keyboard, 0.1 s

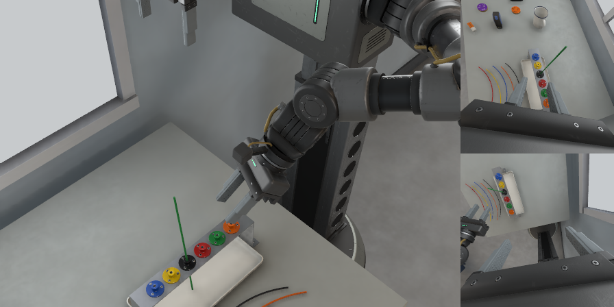R -111 556 827, 0 100 0, -70 0 71, 110. L -3 789 602, -57 79 -20, -35 -1 94, 40. Camera 1078, 0 73 68, 100 0 0

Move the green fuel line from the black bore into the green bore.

L> a11 f13 w5 k2 e2 j3
